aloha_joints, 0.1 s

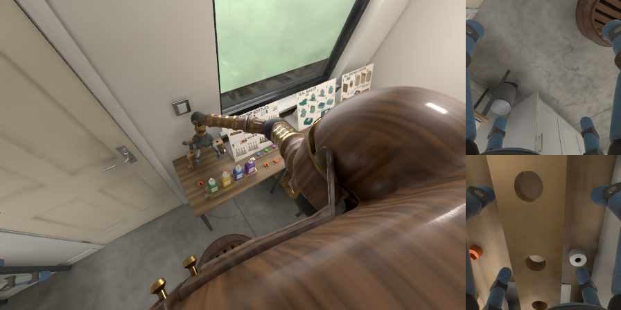R joints 44 58 -93 78 64 -83 89, 704 -236 869, -8 6 -99, 61 -79 -10, 169, tips 0 -95 179, 94 0 179, 0 94 179, -94 0 179. L joints -75 -66 103 137 82 -115 117, 366 515 1194, 0 0 -100, 0 -100 0, 195, tips 0 110 179, 110 0 179, 0 -110 179, -110 0 179. Torso joints 499. Base. Head -35 55. Camera 95 -39 1733, 47 -33 -82, -57 -82 0
[-1.301, -1.156, 1.791, 2.394, 1.429, -2.014, 2.047, 1.00, 0.000, 0.110, 0.179, 0.110, 0.000, 0.179, 0.000, -0.110, 0.179, -0.110, 0.000, 0.179, 0.766, 1.004, -1.617, 1.361, 1.117, -1.445, 1.551, 0.87, 0.000, -0.095, 0.179, 0.094, 0.000, 0.179, 0.000, 0.094, 0.179, -0.094, 0.000, 0.179, 0.499, 0.000, 0.000, 0.000, -0.607, 0.963]

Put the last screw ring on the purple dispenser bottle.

[-1.302, -1.156, 1.791, 2.394, 1.430, -2.015, 2.046, 1.00, 0.000, 0.110, 0.179, 0.110, 0.000, 0.179, 0.000, -0.110, 0.179, -0.110, 0.000, 0.179, 0.759, 0.990, -1.627, 1.334, 1.105, -1.418, 1.540, 0.87, 0.000, -0.095, 0.179, 0.095, 0.000, 0.179, 0.000, 0.094, 0.179, -0.095, 0.000, 0.179, 0.499, 0.000, 0.000, 0.000, -0.607, 0.963]
